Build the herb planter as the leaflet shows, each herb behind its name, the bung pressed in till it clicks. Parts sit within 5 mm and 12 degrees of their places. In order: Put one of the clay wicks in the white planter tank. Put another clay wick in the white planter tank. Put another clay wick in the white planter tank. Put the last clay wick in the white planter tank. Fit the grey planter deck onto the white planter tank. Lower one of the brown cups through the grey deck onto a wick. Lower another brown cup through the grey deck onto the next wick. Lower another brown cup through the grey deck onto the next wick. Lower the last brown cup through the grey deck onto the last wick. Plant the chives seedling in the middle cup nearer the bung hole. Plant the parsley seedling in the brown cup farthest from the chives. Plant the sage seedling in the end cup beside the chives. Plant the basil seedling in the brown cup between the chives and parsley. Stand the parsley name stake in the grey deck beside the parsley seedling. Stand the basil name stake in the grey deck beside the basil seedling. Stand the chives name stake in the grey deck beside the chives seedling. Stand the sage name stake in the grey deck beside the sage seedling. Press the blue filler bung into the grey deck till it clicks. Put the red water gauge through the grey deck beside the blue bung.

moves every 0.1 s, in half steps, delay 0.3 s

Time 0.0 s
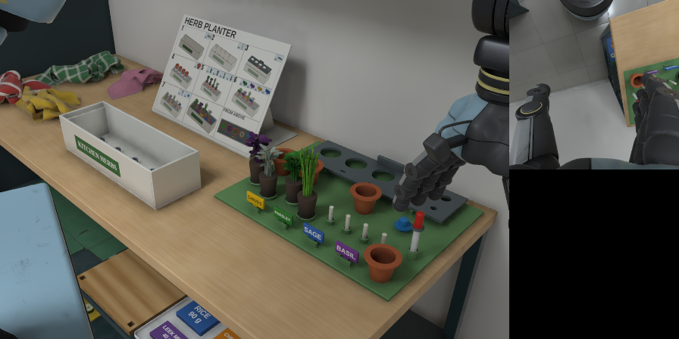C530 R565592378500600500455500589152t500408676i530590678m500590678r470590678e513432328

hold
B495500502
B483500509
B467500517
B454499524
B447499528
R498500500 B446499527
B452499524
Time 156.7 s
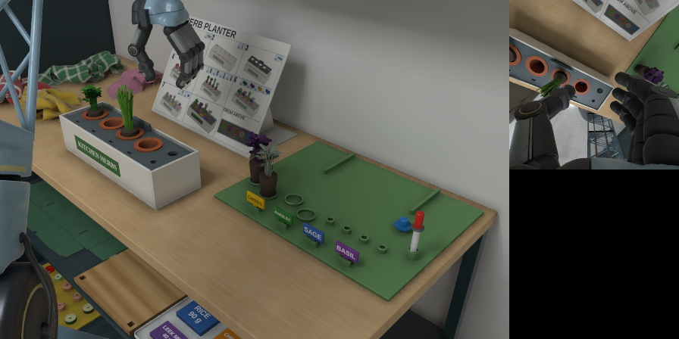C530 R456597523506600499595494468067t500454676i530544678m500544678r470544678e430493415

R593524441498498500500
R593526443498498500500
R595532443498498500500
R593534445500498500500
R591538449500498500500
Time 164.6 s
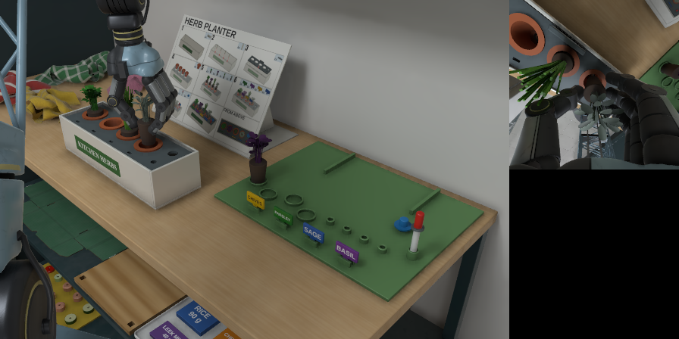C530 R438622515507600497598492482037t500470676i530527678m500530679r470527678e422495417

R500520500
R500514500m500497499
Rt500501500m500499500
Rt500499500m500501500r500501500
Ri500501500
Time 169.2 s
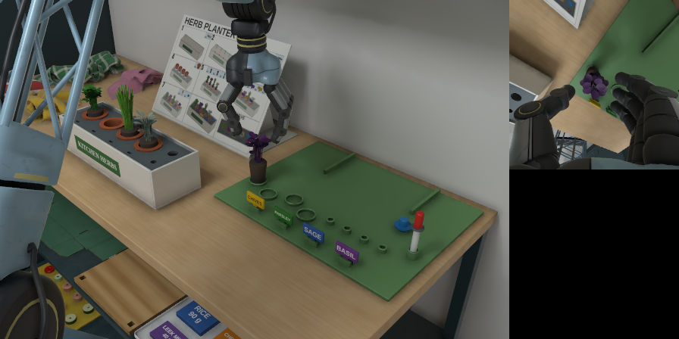C530 R500621508506600499598494482068t500453676i530545679m500545678r470545678e450498417

R500524498
R500538498
R502544500
R502552500
R500556500t500502500i500498500m500498500r500498500
R498552500t500505500i500495500m500495500r500495500
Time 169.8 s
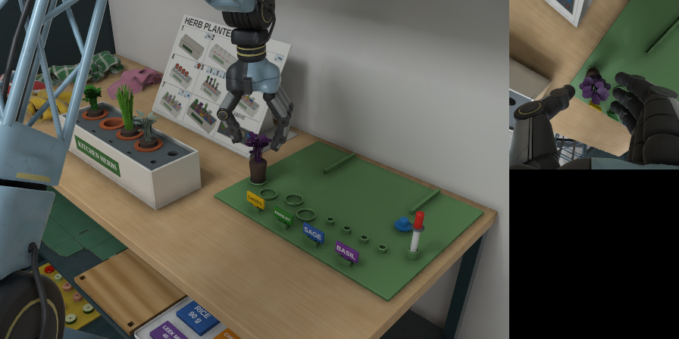C530 R500628507506600499598494482068t500453676i530545679m500545678r470545678e450500420

R500542500i500495500r500495500
R500534500t500505500i500494500m500495500r500495500
R500526500t500501500i500499500m500499500r500499500
R500518498t500504499i500498499m500498499r500498499
R500510498t500502500i500498500m500498500r500498500
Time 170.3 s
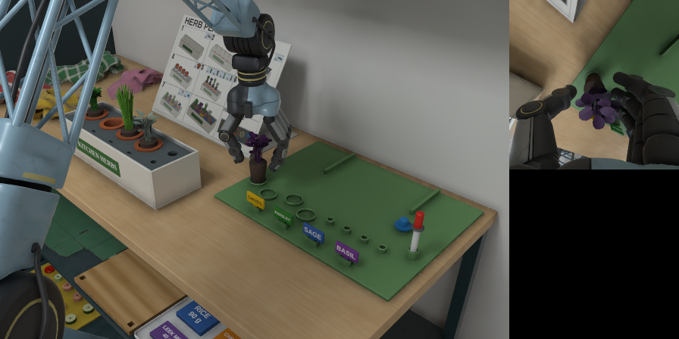C530 R500640508506600499598494482059t500457676i530540679m500540678r470540679e452505425

Rt500501500m500499500r500499500
Rt500504500i500497500m500498500r500498500
Rt500503500m500498500r500497500
Rt500506500i500494500m500494500r500495500
Rm500495500r500495500
Rt500505500i500495500m500495500r500495500
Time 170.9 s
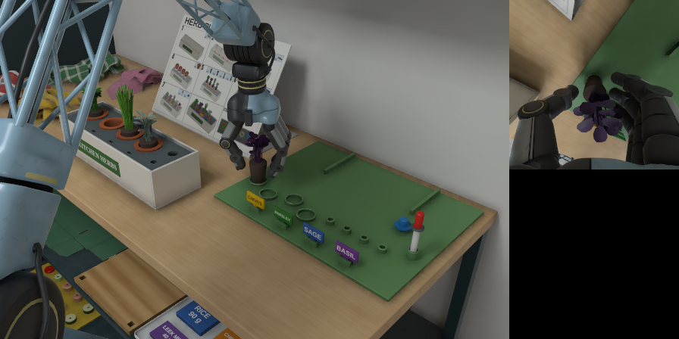C530 R500642507506600499598494482054t500461676i530536678m500538678r470538678e452506426

Rt500505500i500495500m500495500r500495500
Rt500505500m500495500r500495500
Rt500502500i500498500m500499500r500499500
Rt500504499i500497499m500498499r500498499
Rt500505498r500498499
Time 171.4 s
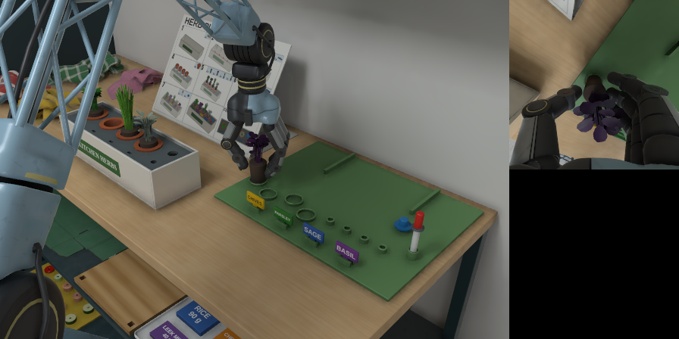C530 R500642507506600499598494482039t500468676i530529678m500530678r470530678e452506426

Rt500504499
Rt500502500m500497500r500499500
hold
hold
R500486500
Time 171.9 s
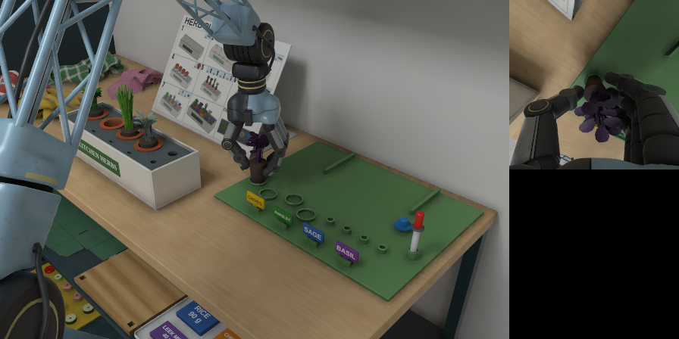C530 R500642507506600499598494482037t500470675i530526677m500531678r470527677e452506426

R500472502t500503499i500499500m500496499r500499500
R498454502
R490446506
R470436522500496500500
R445434537500490500500
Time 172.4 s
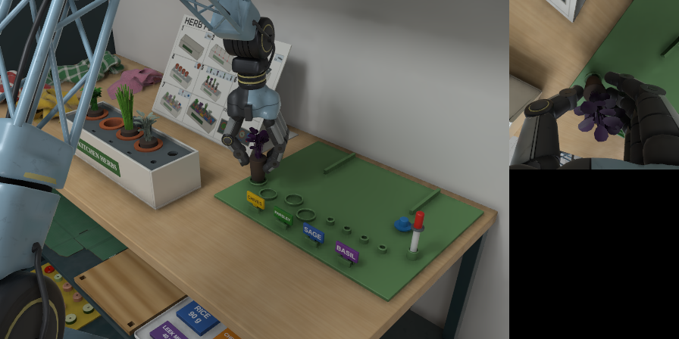C530 R500636508506600499598494482037t500470675i530525677m500530678r470527677e451504424

R425442551498488500500t500503499i500499500
R415452559498486500500
R409460563500484500500t500504499m500495499r500499500
R407464563500484500500
R407468561500484500500
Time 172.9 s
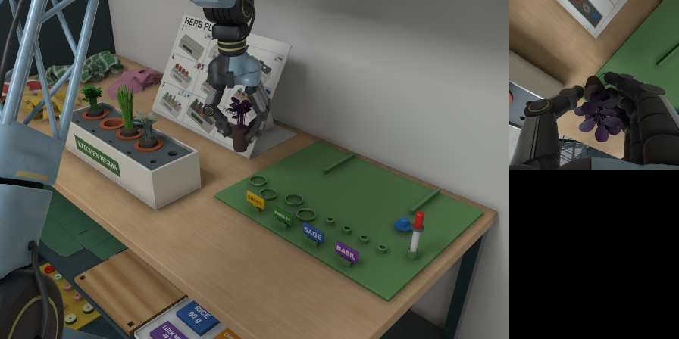C530 R486622518506600499599494490037t500470675i530525677m500530678r470526677e444501422

R405472561500484500500
R401474559500484500500
R399474555500484500500
R399476551500484500500i500499500
R397478547500484502500
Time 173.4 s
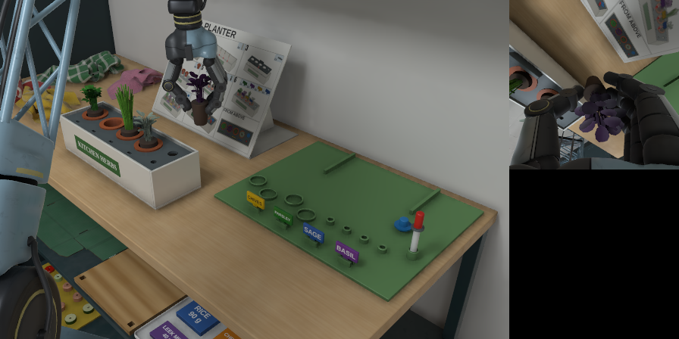C530 R461614534507600500600493505036t500470675i530524677m500530678r470526677e434505428

R391480539500482502500
R390484530502482500500
R386490514502482500500
R388496496500484500500
R404512483500486500500
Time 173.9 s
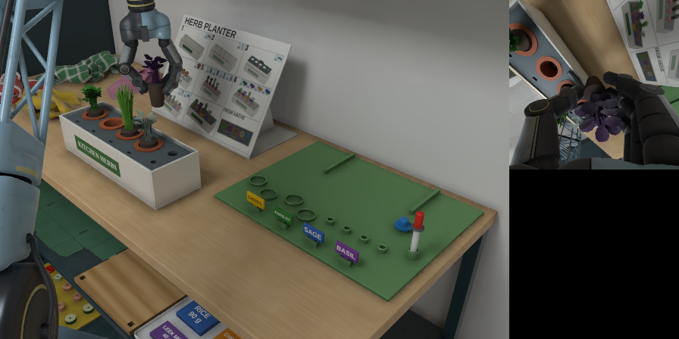C530 R434608545507600501598493520036t500470675i530524677m500530678r470526677e424510433

R426526475502488500500t500503500
R456534479
R480532490i500501500
R496526498m500496499
R500516498t500502499
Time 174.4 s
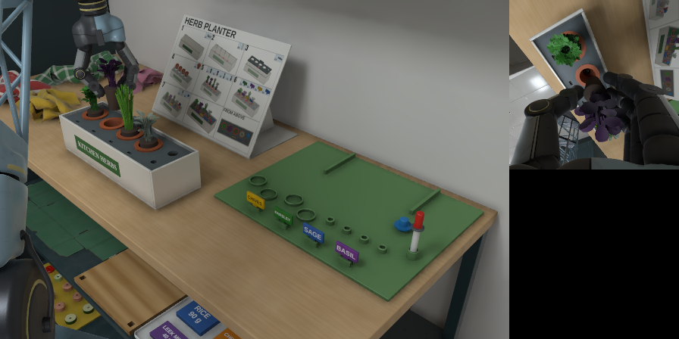C530 R412612542507600502595493531037t500470676i530524677m500530678r470526677e415509430

Rr500501500
Rt500501500m500497500
hold
R500500500t500503499m500495499
R500502500r500499500
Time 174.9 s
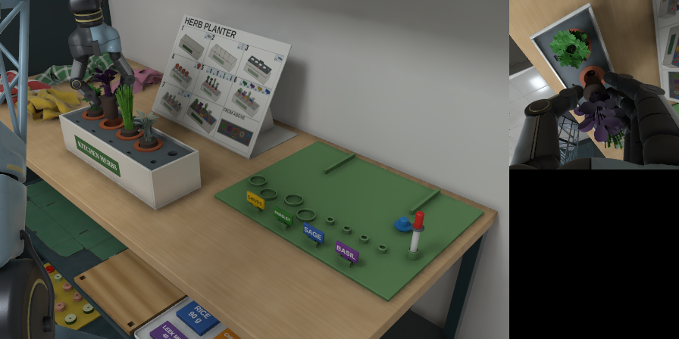C530 R411616541507600502595493531037t500469676i530524677m500530679r470526677e414509431

R498512502498500498500t500503499m500496499
R496524504e500514514
R496536504e500516514
R500540502500500498500t500502500r500501500e500514512
R500536498e498510508
R500528500
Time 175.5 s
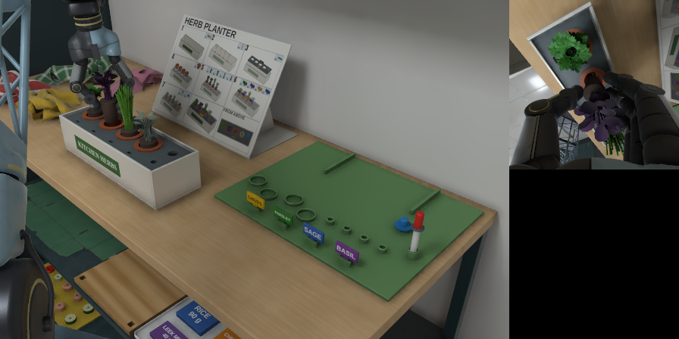C530 R410621542508600501595492531037t500470676i530524677m500530678r470525677e414512433

R500520498m500497499
R500512500t500502499m500498499
R500506500t500501500m500499500
Rt500499500m500501500
Ri500501500r500501500
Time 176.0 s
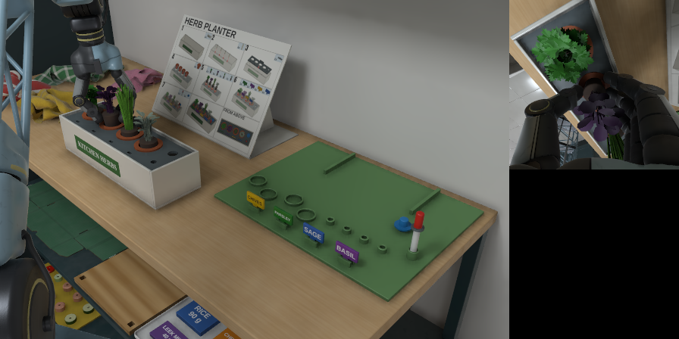C530 R410628542508600501595492531037t500469676i530524677m500530678r470526677e414514435

Rt500498500i500502500m500501500
Rm500501500r500502500
Rt500496500i500504500m500503500r500504500
Rt500494500i500509501m500506500r500508501
Rt500491500i500512501m500509500r500510501
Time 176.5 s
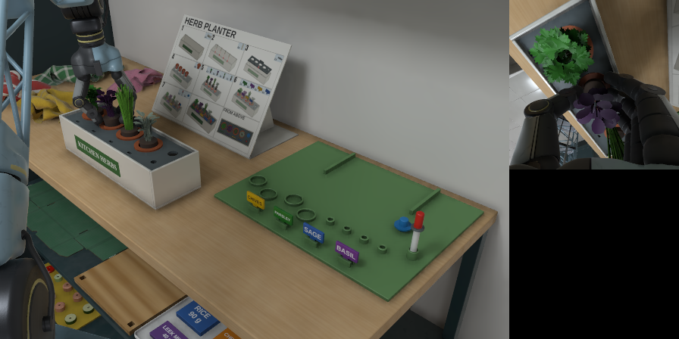C530 R410628542508600501595492531040t500468676i530526677m500532679r470527677e414514435

Rt500489499i500514500m500510499r500512500
Rt500492500i500510500r500509500
Rm500503500
Rt500498500m500501500
hold
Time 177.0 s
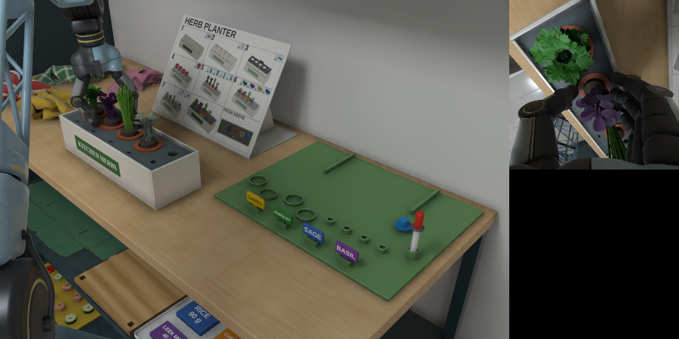C530 R410628542508600501595492531062t500457676i530541678m500542678r470541678e414514435

hold
hold
hold
hold
R500484500
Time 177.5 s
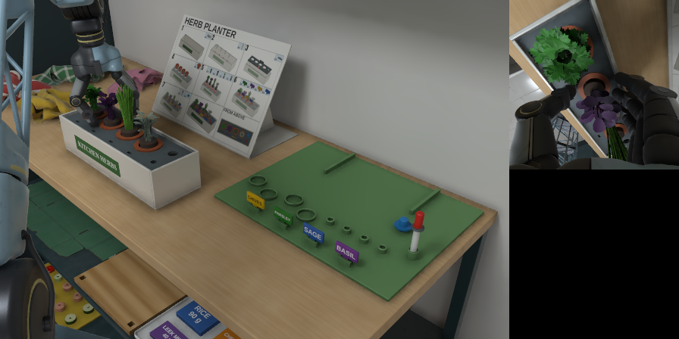C530 R410628542508600501595492531065t500455676i530543678m500543678r470542678e414514435

R500466500
R500440500
R500422498
R500418500
R504424498500498500500
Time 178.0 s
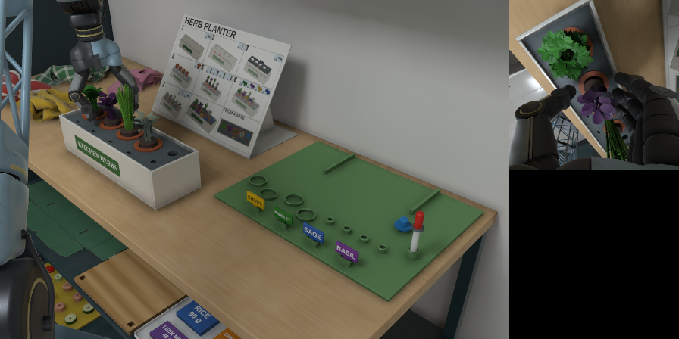C530 R410622542508600501595492531065t500455676i530543678m500543678r470542678e414512433

R516426494498490500500
R530424486498482500500
R548434479496472500500
R558452473496466500500
R566470469496462500500
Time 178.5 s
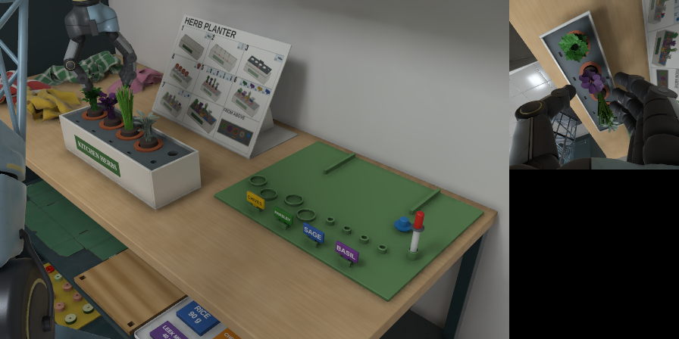C530 R413601541508600502592492537065t500455676i530543678m500543678r470542678e417505427

R567480463496460500500t500502500i500498500m500498500r500498500
R567486459494462498500t500505500i500495500m500495500r500496500
R567494455494462498500t500503500i500499500m500499500r500498500
R567502453496462498500t500501500i500499500m500499500
R569506449496462498500t500501500
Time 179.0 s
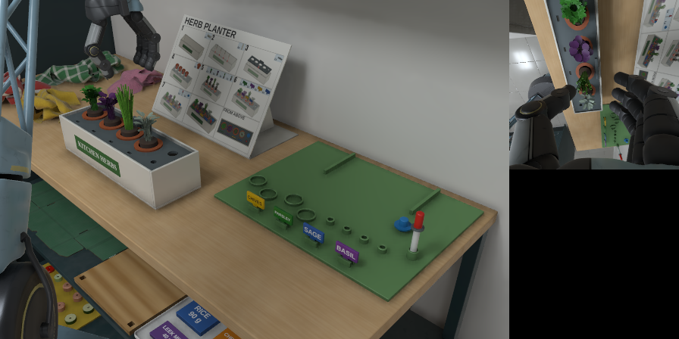C530 R430593532508600501575493566062t500456676i530541678m500542678r470541678e426497419

R569512447496462498500t500504500i500498500m500498500r500498500
R571516447496462498500t500502500
R571520447498462496500i500499500m500499500r500499500
R571524445498460496500i500499500m500498500r500499500
R569526445498460496500
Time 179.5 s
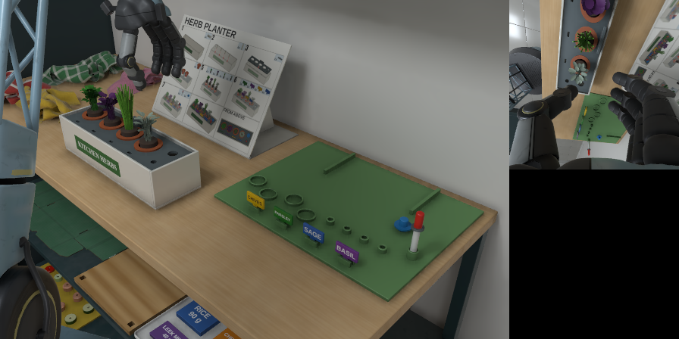C530 R447595519510600501547495588057t500460676i530539678m500540678r470539678e435489409

R571528443498462496500
R571530443498462496500
R571530443498462496500
R571532443498462496500
R571534441498462496500
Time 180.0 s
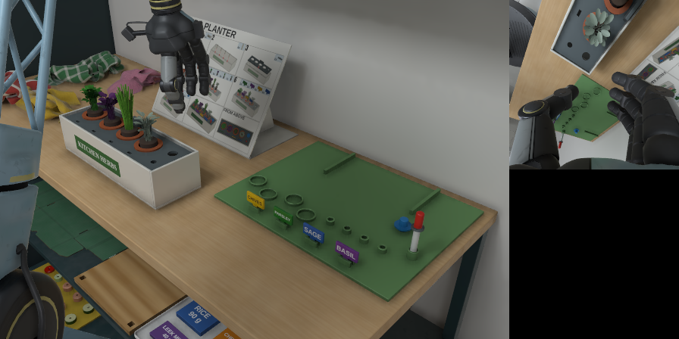C530 R467603503512599504509495599055t500460676i530539678m500538678r470538678e442484399

R571536441500462496500
R571538441500462496500
R573540441500462496500
R573540441500462496500
R573544441500462496500
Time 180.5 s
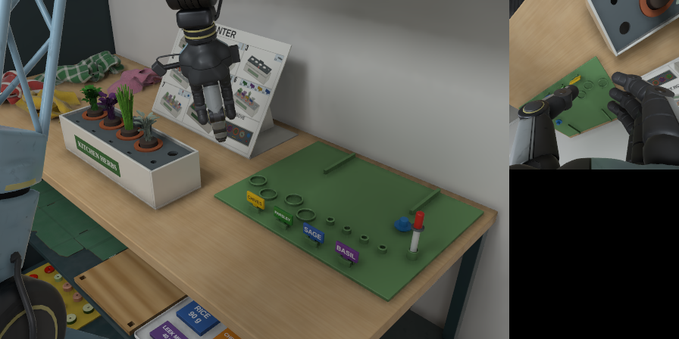C530 R486613488513599508475496597055t500460676i530539678m500538678r470538678e450481390

R571546441500462496500
R571552439500462496500
R569558441502462496500
R561564449502468496500
R549566461502474498500
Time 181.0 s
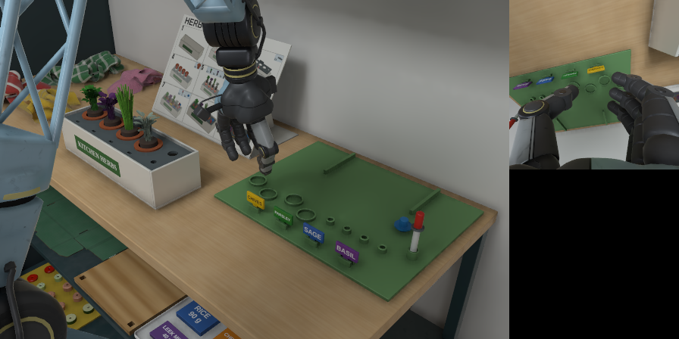C530 R502624474513598512446497584055t500460676i530539678m500538678r470538678e459480385

R528556476500484498500
R516542488
R502526496500498498500
R500514498
hold
